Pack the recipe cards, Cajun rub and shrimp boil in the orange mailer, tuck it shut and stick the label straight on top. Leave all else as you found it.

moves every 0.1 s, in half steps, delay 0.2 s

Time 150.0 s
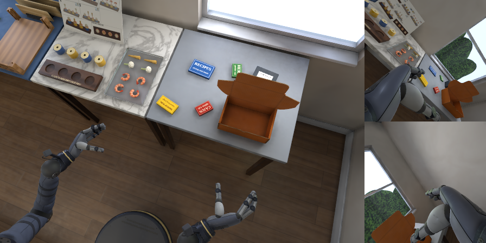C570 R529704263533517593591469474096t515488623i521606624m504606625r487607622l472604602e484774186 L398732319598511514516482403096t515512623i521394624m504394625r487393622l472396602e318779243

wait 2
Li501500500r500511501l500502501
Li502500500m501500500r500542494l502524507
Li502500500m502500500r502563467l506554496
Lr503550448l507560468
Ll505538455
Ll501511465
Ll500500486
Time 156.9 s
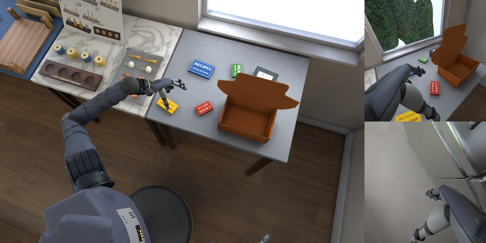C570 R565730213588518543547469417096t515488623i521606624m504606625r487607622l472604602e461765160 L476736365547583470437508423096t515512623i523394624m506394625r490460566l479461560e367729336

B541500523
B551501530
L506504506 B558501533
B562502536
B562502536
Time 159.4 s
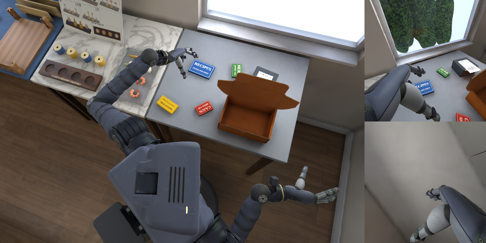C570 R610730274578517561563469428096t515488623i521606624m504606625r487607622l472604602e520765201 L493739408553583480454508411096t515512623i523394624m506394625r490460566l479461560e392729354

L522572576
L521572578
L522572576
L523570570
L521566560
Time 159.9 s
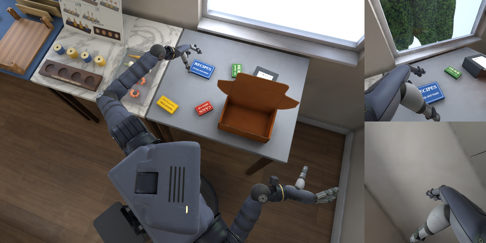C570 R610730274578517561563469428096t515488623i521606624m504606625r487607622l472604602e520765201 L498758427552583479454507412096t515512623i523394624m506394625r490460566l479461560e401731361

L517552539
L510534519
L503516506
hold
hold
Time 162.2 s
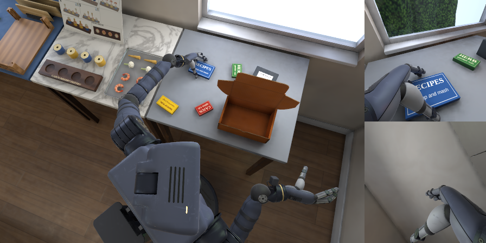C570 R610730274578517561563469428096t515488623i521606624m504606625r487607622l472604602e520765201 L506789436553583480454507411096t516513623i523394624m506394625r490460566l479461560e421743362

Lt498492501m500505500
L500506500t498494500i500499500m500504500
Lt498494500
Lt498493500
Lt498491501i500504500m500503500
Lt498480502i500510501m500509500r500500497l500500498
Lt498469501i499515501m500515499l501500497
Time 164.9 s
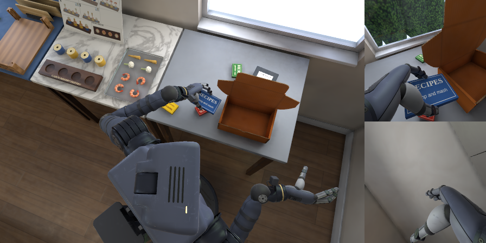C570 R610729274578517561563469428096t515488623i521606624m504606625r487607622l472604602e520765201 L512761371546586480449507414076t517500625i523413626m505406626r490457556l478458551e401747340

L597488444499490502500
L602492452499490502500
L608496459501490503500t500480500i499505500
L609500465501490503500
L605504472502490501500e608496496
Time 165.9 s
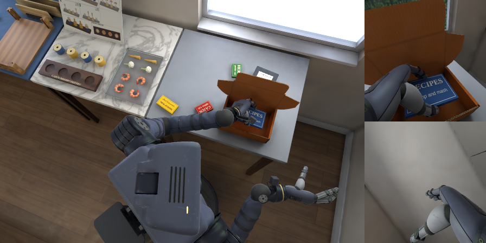C570 R610730274578518561563469428096t515488623i521606624m504606625r487607622l472604602e520765201 L563760350546588490465507407076t517500625i523413626m505406626r490457556l478458551e460760339

hold
hold
L500500500t500479500m501515499
L500506500500498500500t500478500i499506500
L500514500
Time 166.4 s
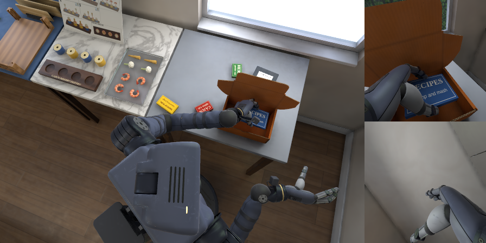C570 R610730274578517561563469428096t515488623i521606624m504606625r487607622l472604602e520765201 L565760350546588489465507407076t517501625i523413626m505406626r490457556l478458551e462757342

L502530501t500479500
L507548504
L510562506e484506496
L509568505
L507564504
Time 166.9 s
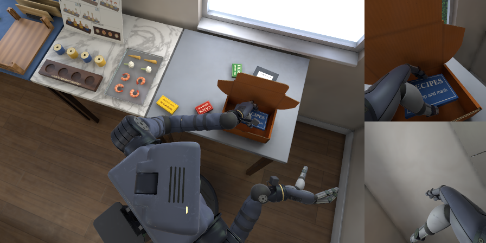C570 R610730274578517561563469428096t515488623i521606624m504606625r487607622l472604602e520765201 L566768351546588490466507406076t517500625i523413626m506406626r490457556l478458551e461759341

L503556502t500480501i499505500
L500546500
L498536499
L500524500
L500516500t500477500i499507500m501516498
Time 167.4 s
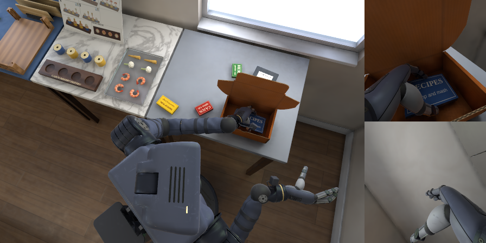C570 R610730274578517561563469428096t515488623i521606624m504606625r487607622l472604602e520765201 L567784352546588490466507406076t517500625i523413626m506406626r490457556l478458551e457760338

Lt500475500i499508500m501517498
L501504498
hold
hold
L500500500
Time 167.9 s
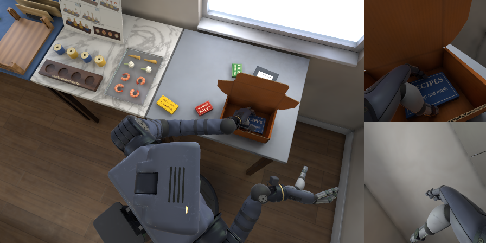C570 R610730274578517561563469428096t515488623i521606624m504606625r487607622l472604602e520765201 L567786352547588490466507406076t517500625i523413626m506406626r490457556l478458551e456761337

Lt500488501i499504500m501509500
Lt499500500i500501500m500501500
Lt500502500i500498500m500499500
Lt500502500i500497500m500497500
Lt501503500i500495500m500496500
Lt500507499i500487500m500493500r500501502l500501501
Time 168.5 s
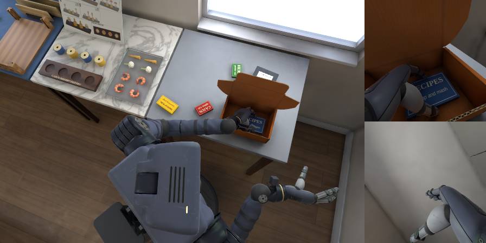C570 R610730274578517561563469428096t515488623i521606624m504606625r487607622l472604602e520765201 L567787352546588490466507406079t517503625i523412626m506405626r490457556l478458551e456761337

Lt499506499i500487499r500503503l501502505
Lt498503499i500492499r500501505l500501503
Lt499500500r500501503l501502503
Lr500500502l501502503
Lm501500499r500501505
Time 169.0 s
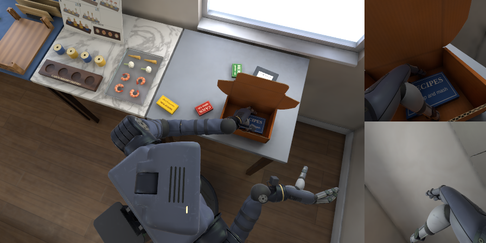C570 R610730274578517561563469428096t515488623i521606624m504606625r487607622l472604602e520765201 L567787352546588490466507406096t516509624i523398625m506397626r490459560l478460555e456761337

L500498500l500500502
L500492500r500500504
L500484500l500500501
L498466499l500500502e505494512
L497444498e509490517
L490424497500498500500e513490514
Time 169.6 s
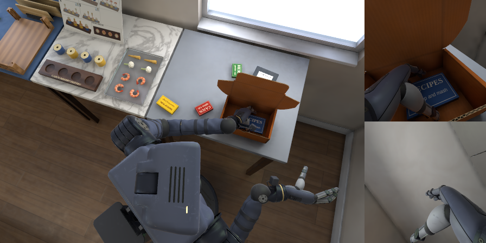C570 R610730274578517561563469428096t515488623i521606624m504606625r487607622l472604602e520765201 L567785352546588490466507406096t516509624i523397625m507397625r490460566l478461558e457761338

L482412495500496500500e515494511
L468416496502488497500e506498501
L450430500501478494500e490504492
L429450508502472492500e467510489
L408468522503470490500e443514491
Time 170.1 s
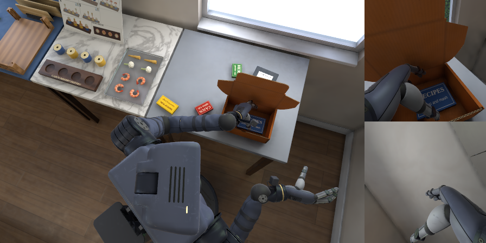C570 R610730274578517561563469428096t515488623i521606624m504606625r487607622l472604602e520765201 L563766351548587492470508405096t516509624i523397625m507397625r490460566l478461560e459759340

L398482535503468490500e424512492
L395496544500466491500e415506492
L398508548500466491500e412502490
L400516547502464492500e413500484
L402524544504460493500e418498475
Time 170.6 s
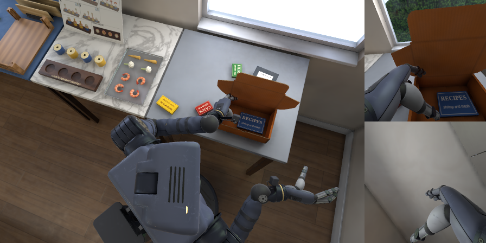C570 R610729274578517561563469428096t515488623i521606624m504606625r487607622l472604602e520765201 L540757358555583508498511401096t516509624i523397625m507397625r490460566l478461560e444762338

L401532538502456492500e421498465
L404540529502456492500e424496460
L410546521503464495500e427490462
L430544514502474497500e439488470
L455534507501486498500
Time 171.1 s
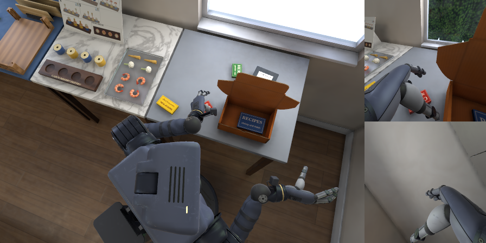C570 R610730274578517561563469428096t515488623i521606624m504606625r487607622l472604602e520765201 L514764369555578529534511407096t516509624i523397625m507397625r490460566l478461560e422761330

L477522503
hold
hold
hold
L503510499t499499500i500501500m500501500
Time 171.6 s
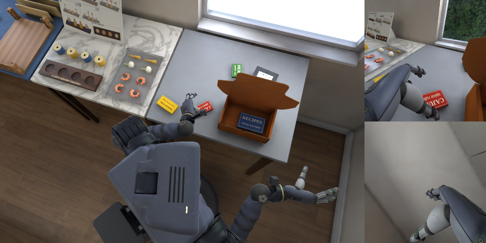C570 R610730274578517561563469428096t515488623i521606624m504606625r487607622l472604602e520765201 L503771371552577537545511412096t516509624i523397625m507397625r490460566l478461560e411759326

L506520501
L510536503
L512548507500498500500
L514552508e508504498
L514548508
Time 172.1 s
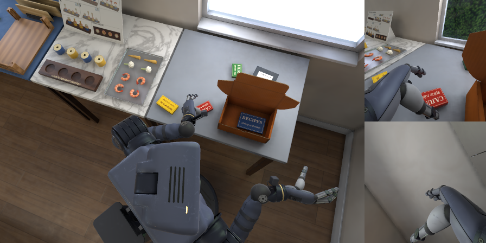C570 R610730274578517561563469428096t515488623i521606624m504606625r487607622l472604602e520765201 L504775371552577537545511412095t515508624i523399625m507398625r490460566l478461560e412759325

L510540506
L508530502
L506518501
L503508502
hold
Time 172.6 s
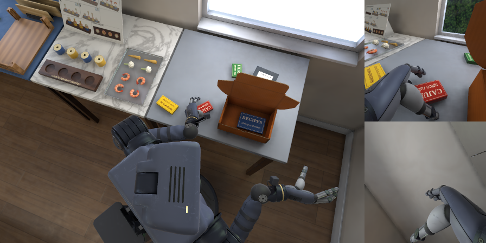C570 R610730274578517561563469428096t515488623i521606624m504606625r487607622l472604602e520765201 L507787373552577537546511412095t515508624i523399625m507398625r490460566l478461560e414760324

L500504500
L500504500
hold
Lt499494500i500505500m500505500
Lt499486500i500513500m500513500
Li500513500m500513500
Lt498486500i501512500m500513500
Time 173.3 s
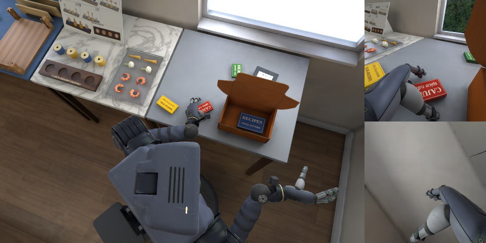C570 R610730274578517561563469428096t515488623i521606624m504606625r487607622l472604602e520765201 L508788373552577537546511412090t516507624i523402625m507401625r490460566l478461560e414760324

Lt498486500i500513500m500512500
Lt498486500i500511500m500511500
Lt499490500i500503500m500503500r500500499l501499499
Lt500482498i499506500m499505499r500500497l501499498
Lt501471494i499512498m499510497l501500497
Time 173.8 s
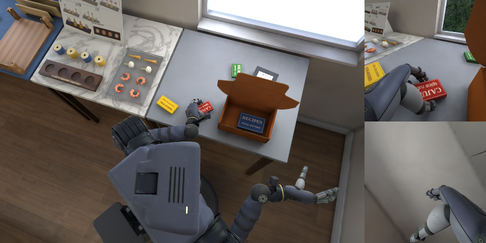C570 R610730274578517561563469428096t515488623i521606624m504606625r487607622l472604602e520765201 L508788373552577537546511412052t516488624i524421625m507421625r490460566l478461560e415760324

Lt501471494i499515498m499513497r500500497l501500497
Lt501469492i499518497m500517496r500500497
Lr500500497l500500498
Lt501474494i498511498m500515496r500500497l500500498
L499496502t501478496i498509499m500513497r500500497l500500498
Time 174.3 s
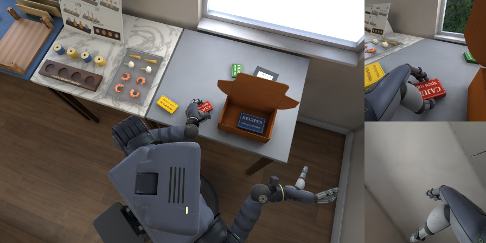C570 R610730274578517561563469428096t515488623i521606624m504606625r487607622l472604602e520765201 L508788373552577537546512412046t516483624i525424625m506420625r490460562l479461556e415760324

L500484500t501482497i498507499m500511498l500499498
L503458502499504502500t500485497i498505499m501509498r500499497l500499498e503498515
L509432500499508502500t500488498i499504499m501508498l500499498e507496524
L520416497499516502500t500490499i499503500m501507499e514496533
L534408492500524504500t501488499m500510498r499499499l500499499e525498541
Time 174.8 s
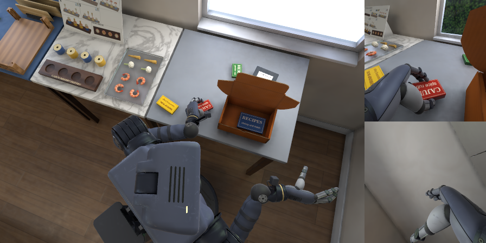C570 R610730274578517561563469428096t515488623i521606624m504606625r487607622l472604602e520765201 L508782373552578536544512411047t516484624i524424625m506419626r490459558l479460552e415760325

L553414484500532504500t501486498i499504499m500511497e544500545
L571428475500534504500i499504499r499498499e561502543
L585448467500536504500e575506535
L592462462500536504500t500485498e580504529
L599476459498536503500t500484498i499505500m500511498e580502522
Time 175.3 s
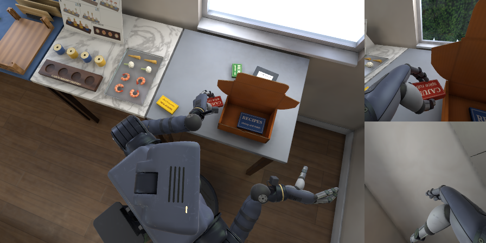C570 R610729274578517561563469428096t515488623i521606624m504606625r487607622l472604602e520765201 L521761369556580522520513403047t516484625i523425625m506420625r490458556l478459551e424760335

L600488460498536503500e577498518
L601498458498538503500t500484497e572496515
L599504459498538503500t500485497e567492515
L592510462498536503500t500487498i500503499m501508498e559490513
L582514468499532502500m501509498e550490509
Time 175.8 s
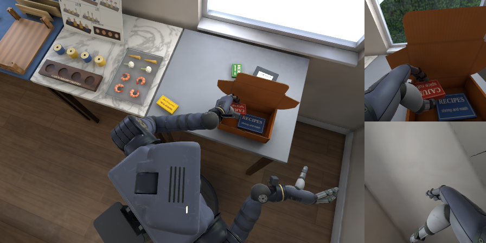C570 R610730274578517561563469428096t515488623i521606624m504606625r487607622l472604602e520765201 L548757357557582502486512402047t516484625i523425625m506419625r490457556l478459551e445760341

L559514476500522500500t500488498m501510498e534492505
L535510487500512500500t500487498m500511498
L515506494t500486498i499504500
Lt500485498
hold
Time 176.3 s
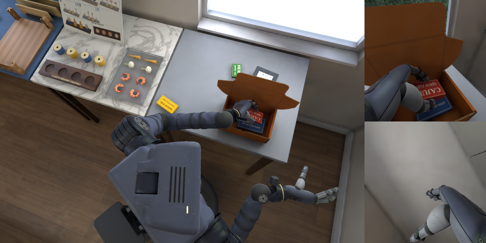C570 R610730274578517561563469428096t515488623i521606624m504606625r487607622l472604602e520765201 L565760351554584490466511407047t516484624i524425625m506419625r490457556l478459551e457758344

hold
L500512500t500487498
L503526502i499503499
L509548505
L512562507t500488498m501510497
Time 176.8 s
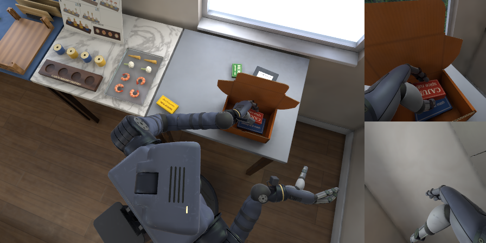C570 R610730274578517561563469428096t515488623i521606624m504606625r487607622l472604602e520765201 L565762350554584490466511407047t516484624i523425625m506419626r490457556l478459551e457758343

L509570505t500487498
L505564503e486506492
L502552501t501484498i499504500m500511498
L500540500
L500526500t501483497
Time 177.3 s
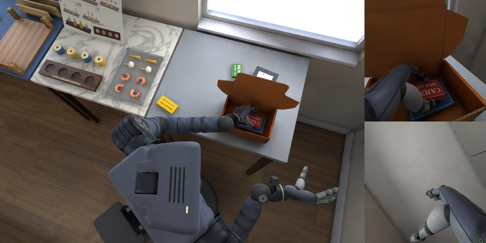C570 R610730274578517561563469428096t515488623i521606624m504606625r487607622l472604602e520765201 L567778352554583490466511407047t516484624i523425625m507420625r490457556l478459551e454760340

L500514500t500484497
L500508500
Lt500486498
hold
Lt500487498m500511497
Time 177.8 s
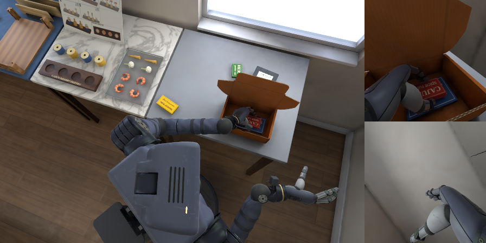C570 R610730274578517561563469428096t515488623i521606624m504606625r487607622l472604602e520765201 L567783352555583490466511407047t516484624i523424625m506419626r490457556l478459551e453761339

Lt500490499i500503500m500508498
Lt500497500i500501500m500503500
Lt500501500i500499500m500499500
Lt500502500i500497500m500498500
Lt500503500i500496500m500497500
Lt500504500i500494500m500496500
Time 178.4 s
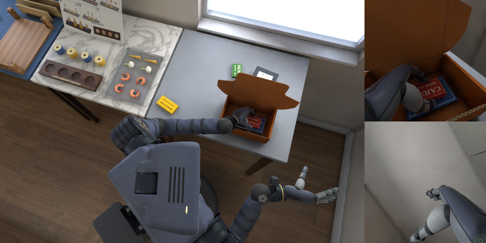C570 R610730274578517561563469428096t515488623i521606624m504606625r487607622l472604602e520765201 L567783352555583490466511407049t516485625i523424625m506418626r490457556l478459551e453761339

Lt500511500i500484500m500489500r500502504l500501502
Lt499518500i499476499m500482499r500501503l501502505
Lt499516500i500479499m500487499r500502507l500501504
Li500491499r500500504
Li501500501r500500504l500500502
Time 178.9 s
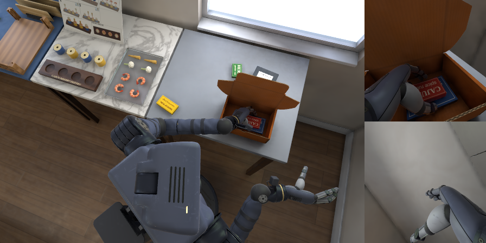C570 R610730274578517561563469428096t515488623i521606624m504606625r487607622l472604602e520765201 L567783352554583490466511407076t516497625i523407625m506406626r490459559l478460553e453761339

L500498500i500503501r500500502
L500496500r500500502l501500502
L500488500i500501500r500500502
L498474499l500500502
L497452498r500501501l500500501
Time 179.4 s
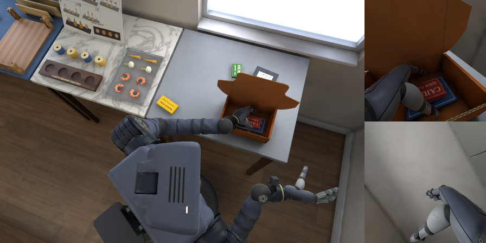C570 R610730274578517561563469428096t515488623i521606624m504606625r487607622l472604602e520765201 L567783352554583490466511407092t515507625i523400626m506399625r490459564l478460557e453761339

L490430497e508490518
L480412495500506500500l501501501e507486529
L468404496501512503500e500482537
L452404500503520504500e484476549
L437410506503526504500e464468560
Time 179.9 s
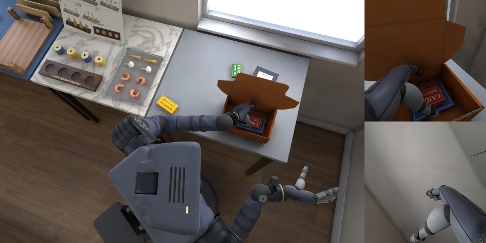C570 R610730274578517561563469428096t515488623i521606624m504606625r487607622l472604602e520765201 L565768351554583489465511407092t515507625i524399625m506399625r490460566l478460559e454759343

L421420515502532505500
L409430523502534505500
L403444531501536503500
L397458537501536503500
L392472543501532503500
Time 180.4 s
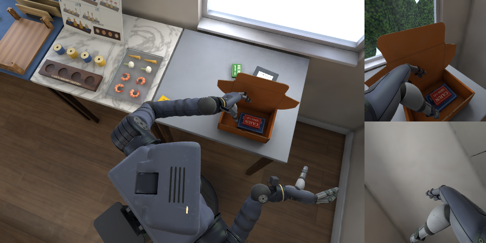C570 R610730274578517561563469428096t515488623i521606624m504606625r487607622l472604602e520765201 L547746353547586479444511418092t515507625i524399625m506399625r490460566l479461560e442750358

L391486544501528503500
L398498544501522503500
L409504541501518503500e384426479
L412514543502514501500e415492439
L405526548503508502500e430528413
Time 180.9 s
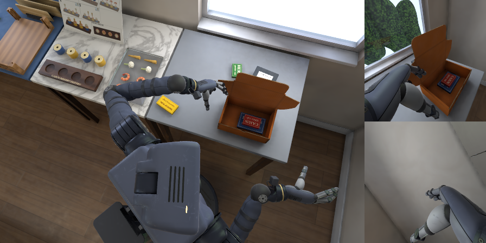C570 R610730274578517561563469429096t515488623i521606624m504606625r487607622l472604602e520765201 L521739362539587469424511435092t515507625i524399625m506399625r490460566l479461560e405727366

L398538548503502504500e436530405
L396546547
L397552545503494504500
L399556542503488504500
L400560536502482505500
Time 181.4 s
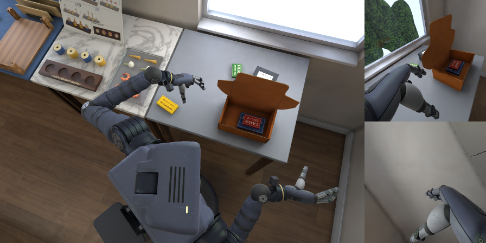C570 R610730274578517561563469428096t515488623i521606624m504606625r487607622l472604602e520765201 L493747375535588468419511442092t515507625i524399625m506399625r490460566l479461560e386729345

L401564530502478505500
L406564521502476505500
L412562510502474505500
L433552501502476505500
L459536495503484504500
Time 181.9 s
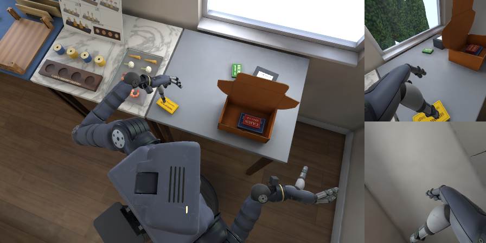C570 R610730274578517561563469428096t515488623i521606624m504606625r487607622l472604602e520765201 L466762384537590476429510430092t515507625i524399625m506399625r490460566l479461560e378733321

L481520496501492503500
L494510499
hold
hold
L501500498t500501500i500499500m500499500
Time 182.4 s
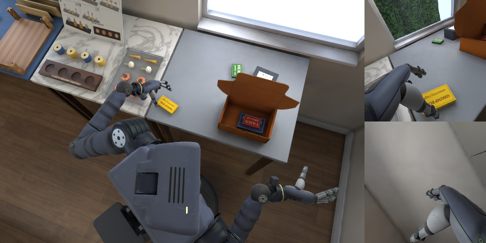C570 R610730274578517561563469428096t515488623i521606624m504606625r487607622l472604602e520765201 L456771383537591481439509421092t515507625i524399625m506399625r490460566l479461560e378734309

L504508497
L504520497
L505536496
L507550495
L508554493
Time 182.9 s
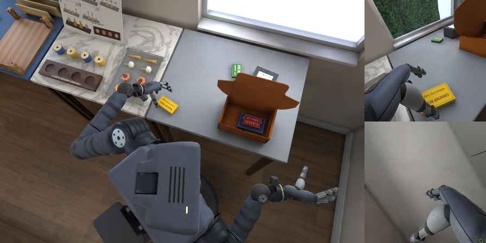C570 R610730274578517561563469428096t515488623i521606624m504606625r487607622l472604602e520765201 L457774383537591481439509421094t515507624i524398625m506398625r490460566l479461560e378735309

L508550493
L507542492
L505530496
L503518499
L501510498
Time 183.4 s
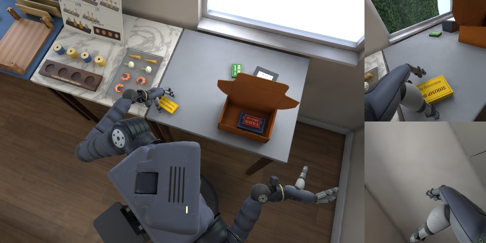C570 R610730274578517561563469428096t515488623i521606624m504606625r487607622l472604602e520765201 L459786381537591481439508421094t515508624i524398625m506398625r490460566l479461560e382739306

hold
hold
Lt500492500i500509500m500509500
Lt500489500i500512500m500512500
Lt500488500i500511500m500512500
Lt499488500i500510500m500512500
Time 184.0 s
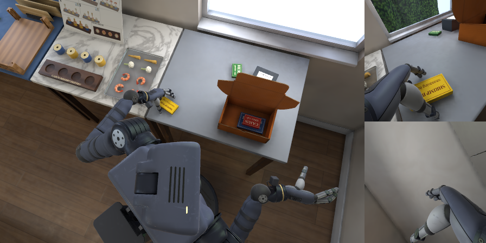C570 R610730274578517561563469428096t515488623i521606624m504606625r487607622l472604602e520765201 L459788381537591481439508422092t515507624i524401626m506400625r490460566l479461560e382740306

Lt499487500i500511500m500512500
Lt498486500i500510500m500506500
Lt498488500i500504500m500505500
Lt498500500m500501500
Lt499489499i500506499m500506499r500500499l500500499
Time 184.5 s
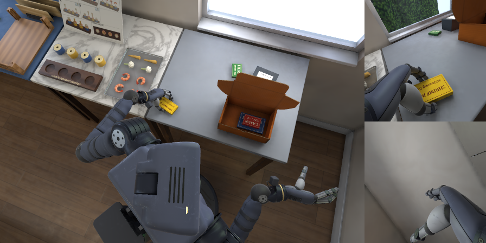C570 R610730274578517561563469428096t515488623i521606624m504606625r487607622l472604602e520765201 L459788381536591481439508422057t517491624i524420626m506420625r490460566l479461560e382740306

Lt500477497i499513498m500511497r500500497l500500497
Lt501467494i499517497m500515496l501500497
Lr500500497l501499497
Li498517497m499515496r500500497l501499497
Lt501470494i498515497m499513497
